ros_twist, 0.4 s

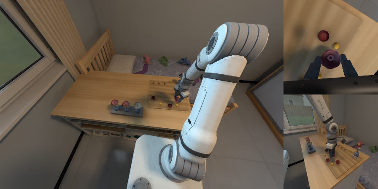R 503 -47 104, 0 -1 -100, -81 -59 0, 45. Base. Camera -3 163 757, 60 11 -79, 17 -98 0

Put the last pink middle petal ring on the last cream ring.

twist: {linear: {x: -0.079, y: 0.196, z: 0.066}, angular: {x: 0.00, y: 0.00, z: 0.00}}
gripper: {position: 0.035}
cmd_vel: {linear: {x: 0.000, y: 0.000}, angular: {z: 0.000}}
